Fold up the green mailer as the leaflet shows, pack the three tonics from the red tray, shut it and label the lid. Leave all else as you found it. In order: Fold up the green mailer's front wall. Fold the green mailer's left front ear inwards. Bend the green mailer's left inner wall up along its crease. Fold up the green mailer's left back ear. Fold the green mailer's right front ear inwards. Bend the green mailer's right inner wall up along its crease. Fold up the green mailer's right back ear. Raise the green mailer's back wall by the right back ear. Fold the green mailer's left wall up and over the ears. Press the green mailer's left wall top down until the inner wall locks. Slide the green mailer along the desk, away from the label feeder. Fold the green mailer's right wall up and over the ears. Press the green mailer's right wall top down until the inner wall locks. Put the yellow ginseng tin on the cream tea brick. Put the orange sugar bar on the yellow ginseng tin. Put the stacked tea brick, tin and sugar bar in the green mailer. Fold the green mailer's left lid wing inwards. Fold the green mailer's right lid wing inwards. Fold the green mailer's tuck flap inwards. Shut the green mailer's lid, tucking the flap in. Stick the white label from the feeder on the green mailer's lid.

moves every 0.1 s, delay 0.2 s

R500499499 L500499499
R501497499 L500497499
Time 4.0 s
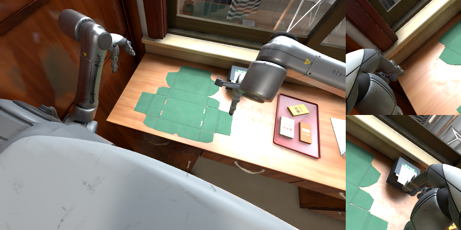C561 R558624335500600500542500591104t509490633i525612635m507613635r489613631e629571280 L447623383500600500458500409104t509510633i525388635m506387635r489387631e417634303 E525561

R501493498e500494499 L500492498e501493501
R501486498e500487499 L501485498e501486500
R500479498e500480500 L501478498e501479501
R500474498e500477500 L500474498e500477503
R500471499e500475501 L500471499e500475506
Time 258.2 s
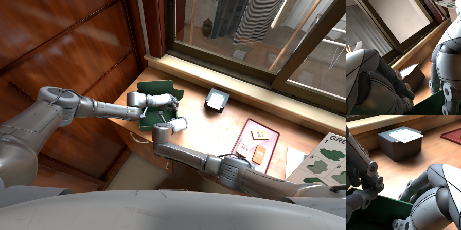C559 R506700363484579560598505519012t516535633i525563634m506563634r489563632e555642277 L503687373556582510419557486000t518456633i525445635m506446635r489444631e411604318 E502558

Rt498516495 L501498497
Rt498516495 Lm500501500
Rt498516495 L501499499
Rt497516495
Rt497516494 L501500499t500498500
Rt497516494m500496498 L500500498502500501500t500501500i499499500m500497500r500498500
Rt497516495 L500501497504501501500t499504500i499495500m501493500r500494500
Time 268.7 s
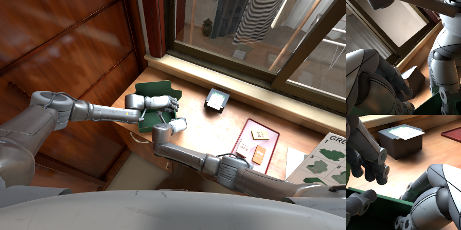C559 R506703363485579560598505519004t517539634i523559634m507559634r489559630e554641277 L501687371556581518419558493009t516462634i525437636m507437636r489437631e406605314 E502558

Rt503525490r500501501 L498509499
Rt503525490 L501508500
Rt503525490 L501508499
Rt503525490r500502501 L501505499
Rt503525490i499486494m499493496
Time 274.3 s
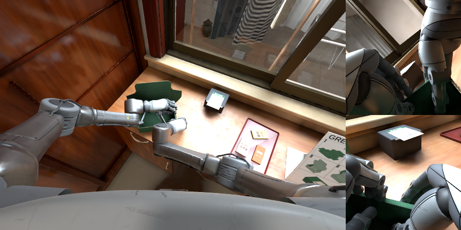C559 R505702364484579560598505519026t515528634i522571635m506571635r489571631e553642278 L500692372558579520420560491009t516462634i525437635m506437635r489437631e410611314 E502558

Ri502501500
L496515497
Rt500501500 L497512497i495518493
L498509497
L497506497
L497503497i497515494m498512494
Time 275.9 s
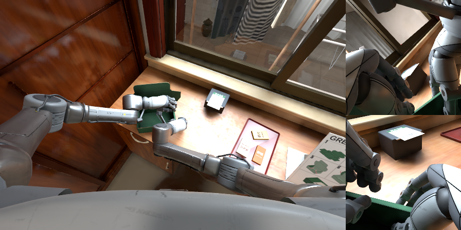C559 R506702363484579560598505519026t515530634i525572635m506571635r488572632e554642276 L500685370554582520418557490008t516462634i525439635m507438635r489437631e403605312 E502558

R499487499t500500499r500502500 L490488494
R499474499r500501500e505499505 L481479491t500502500i500498500m500498501r500498500
R499462499t500499500e508498506 L476476489499499500500t499504500i500496500m500496501r500496500e471480495
R504457497e512499505 L475479487498496500500e470484490
R520460488498498498500e525501498 L476486485494489499500e468499474
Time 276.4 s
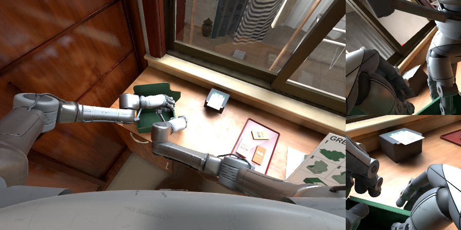C559 R505694362484579559598505519027t515530634i525573635m507573636r488573632e557641277 L494679368554582520418557490010t516463634i525436635m507436635r489436631e393600310 E502558

R538466479495496496500t500497500i500502500m500502500r500502500e540503491 L476494481490483499500e468517457
R547471474494495494500t499494500i500506500m500506500r500506500 L477497479489480499500
R548475472494495494500t499491500i500509500m500509500r500509500e535507472 L476497479489479499500
R546483467494495493500t498489500i500511500m500510500r500511500e522513454 L475498480489479499500
R545491462493494492500t498489500i500511500m500511500r500511500e517513446 L474498481490479499500
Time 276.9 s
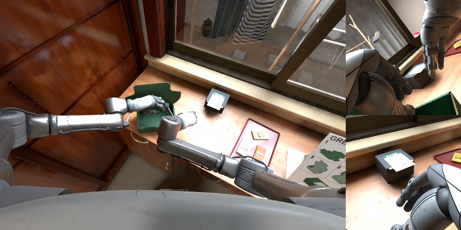C559 R520676354485584553597501525035t514526634i525576635m507577636r488577632e575643270 L481674360550584521425554462016t516466634i525433635m507433636r489433631e378608286 E502558

R545495460492493491500t498488500i500511500m500511500r500511500e513511442 L474498481490479499500
R546495460492493491500t498489500i500511501m500511500r500511500e512506442 L475498481489478499500
R546495459492494492500t498489499i500511500m500511499r500511500e514502446 L476499481489478499500
R545495459492494492500i500507500m499507500e525496456 L475499482489478500500
R545496459492494491500e528493459 L475499482489479500500
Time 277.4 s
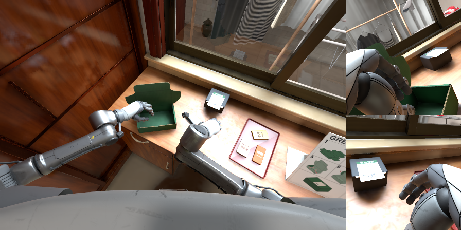C559 R544672335492592539593493537069t512509634i525594636m507594636r488594632e584648241 L467673350544587521447544428016t516466634i525433635m507433636r489433631e380626252 E502558

R545496460492493491500e526490457 L475498482489479500500
R545496460491493492500e530485459 L475498481489478500500
R544495459491494492500e537479464 L475498481489478500500
R544495459492494491500e541474467 L475499481489478499500
R543495460492493491500e542470467 L476499482489479500500
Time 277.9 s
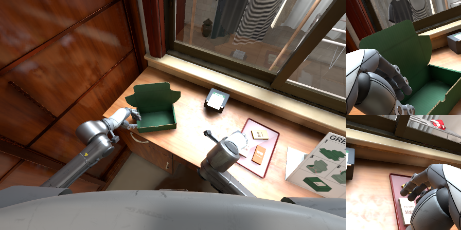C559 R567669314501597524586487549080t511503633i525599636m506599636r488600632e601641220 L453672341537591518479527406016t516466634i525433635m507433636r489433631e391634228 E502558

R543495460491493492500e542465466 L476499482489479500500
R539496464492494493500e537464470 L478498484490481500500
R524497477495497495500 L486499489493488500500
L495500496497495500500
hold
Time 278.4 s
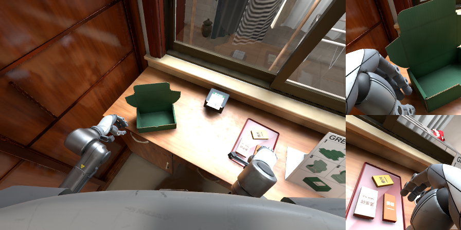C559 R589667295513599512577483561080t511503633i525599636m506599636r488600632e619625205 L440671332533593513514509401016t516466634i525433635m507433636r489433631e399638218 E502558

R499500501500500500500
hold
hold
hold
hold
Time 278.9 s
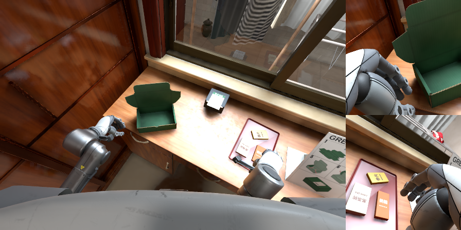C559 R590667294513599511577483561080t511503633i525599636m506599636r488600632e620625205 L440671332533594513516508402016t516466634i525433635m507433636r489433631e400638217 E502558

hold
R500499499
hold
hold
R502500502500501500500t500501501i500499500r500499500
R513506519500508501500t500497501i500503500m500503500r500503500
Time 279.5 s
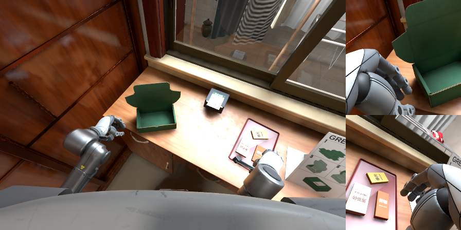C559 R590667294513599511577483561080t511503633i525599636m506599636r488600632e620625205 L440671332533594513516508402016t516466634i525433635m507433636r489433631e400638218 E502558

R525512538499515503500t499494500i500507500m500506500r500506500e492518533
R532516548498518504500t499491500i500510500m500510500r500510500e491520543
R533516551499518504500t499491499m500509499r501509499e490519547
R533515550499519503500i500505500m500506500e488518548
R533514549499519503500t500498500i500502500e488514551
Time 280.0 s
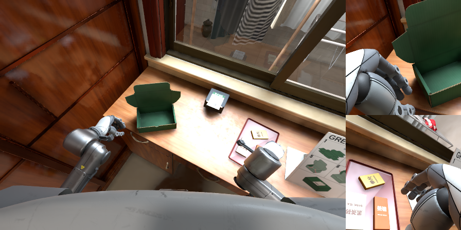C559 R600673309510599506589488545095t510496634i525607636m506607636r488607632e616632221 L440671332533594513516508402016t516466634i525433635m507433636r489433631e400638218 E502558

R533514548499519503500e488510552
R533515548499519503500e488507554
R533515549499518503500e488503556
R531514546500517502500e489499555
R520508529500511501500
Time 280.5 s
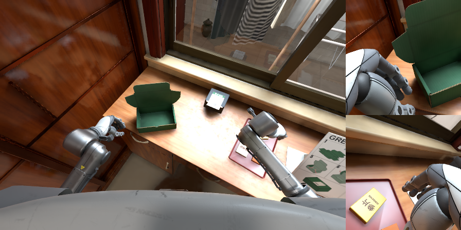C559 R617681335505600501599495512103t509492634i525611635m506611636r489611631e609637248 L440671332533594513516508402016t516466634i525433635m507433636r489433631e400638217 E502558

hold
hold
hold
hold
hold
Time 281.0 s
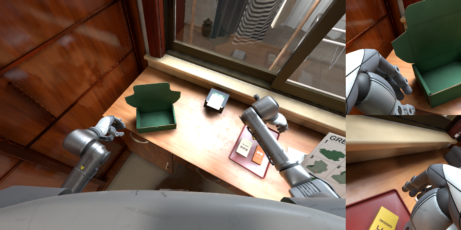C559 R623684344503600500600497500102t509492634i525611635m506611636r489611631e607637256 L440671331533594513516508402016t516466634i525433635m507433636r489433631e400638217 E502558

R500500501
R500500501
R500499500
hold
hold
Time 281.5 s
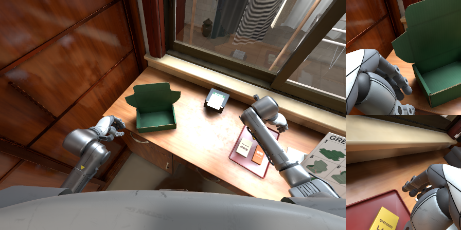C559 R623684345503600500600497500102t509492634i525611635m506611636r489611631e607636257 L440671331533594513516508402016t516466634i525433635m507433636r489433631e400638217 E502558

hold
R500518499
R500536499
R500539499
R499531499
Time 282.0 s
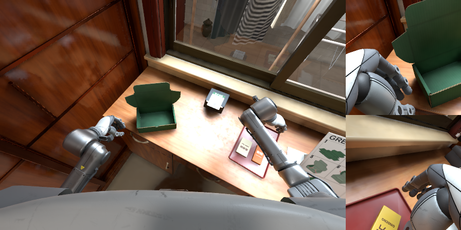C559 R624692345503600499600497500102t509492634i525611635m506611636r489611631e605637257 L440671331533594513516508402016t516466634i525433635m507433636r489433631e400638217 E502558

R499525498e496502502
R500520498t500501500m500499500r500497500
R500511499t501505500i500497500m500496500r500494500
Rt501508500i500493500m500492500r500491500
Rt502510500i500491500m500490500r500489500
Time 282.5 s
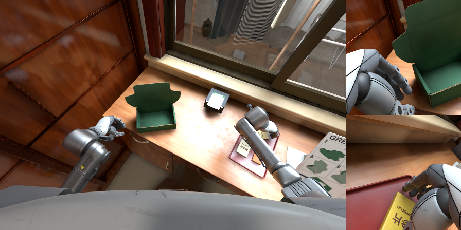C559 R623704345503600500600497500100t509494634i525610636m506610636r489608631e603639258 L440671331533594513516508402016t516466634i525433635m507433636r489433631e400638217 E502558

Rt502510500i500490500m500489500r500494500
Rt501504500i500496500m500496500r499494500
Rt500501500i500501500m500501500r500499501
Rt500509501i500499501m501500500r500498501
Rt501516501i500495501m500497500r500498500
R500500499t501520500i499491500m500494499
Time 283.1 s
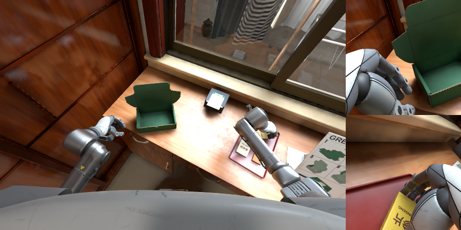C559 R623704345503600500600497500084t511501634i525601636m506601636r489599631e603639258 L440671331533594513516508402016t516466634i525433635m507433636r489433631e400638217 E502558

R500497499t500518500r500497500
R500485499t500518500r500496500
R498474498500498500500t500517500i500491501m500495500
R487478490500486500500t500517500
R475490482500474500500t500517500e519495464
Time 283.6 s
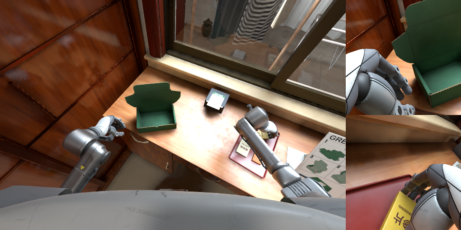C559 R623700345503600500600497500081t511504634i524600635m506600635r489600631e604638256 L440671331533594513516508402016t516466634i525433635m507433636r489433631e400638217 E502558

R468498476500467500500t500517500e523492457 L500499498
R467498476500466500500t500517500e524489459
R466499476500465501500t500517500e524487463
R466499477500465501500t500517500e526483467
R466499476500465501500t500517500e526480471
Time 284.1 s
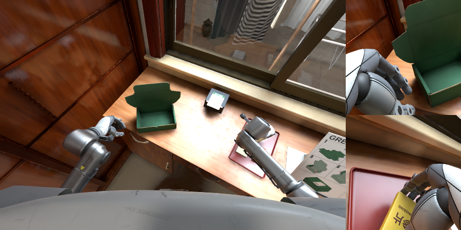C559 R610696336504600502588496547081t511504634i525600636m506600635r489599631e615634238 L440671332533594513516508402016t516466634i525433635m507433636r489433631e400638217 E502558

R469500477500468501500t500517500e524479476
R480505484500479501500t500517500
R492509493t500517500
R498512499t500517500
R499511500t500513500i500494501m500496500
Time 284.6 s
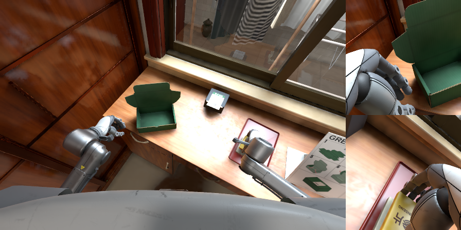C559 R596697326503600503555496583081t511504634i525600636m506600635r489599631e623628229 L440671332533594513516508402016t516466634i525433635m507433636r489433631e400638218 E502558

Rt500504500i500498500m500499500r500499500
R500501499t500499500i500501500m500501500r500501500
hold
Ri500501500m500501500r500501500
Rt500500501i500501500m500501500r500501500
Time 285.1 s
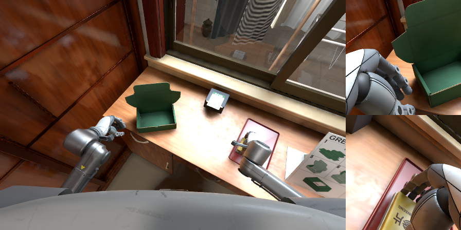C559 R596701326502600503555497583084t511501634i525601636m506601635r489600631e622629228 L440671332533594513516508402016t516466634i525433635m507433636r489433631e400638217 E502558

Rt500498500i500503500m500503500r500503500
Rt499494500i500505500m500505500r500507500
Rt499493499
Rt499493499
R500497499t500498500
